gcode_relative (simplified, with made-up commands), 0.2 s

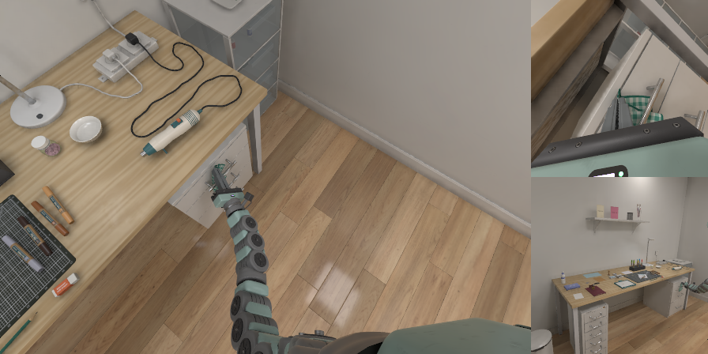R 615 -199 570, 91 -41 -10, -37 -65 -66, 2. Base. Camera 254 -44 1401, 22 -29 -93, -79 -61 0

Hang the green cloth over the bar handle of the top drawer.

G91 G1 X-2.0 Y-3.2 Z-9.1 A4.2 B3.1 C0.2 S0.0
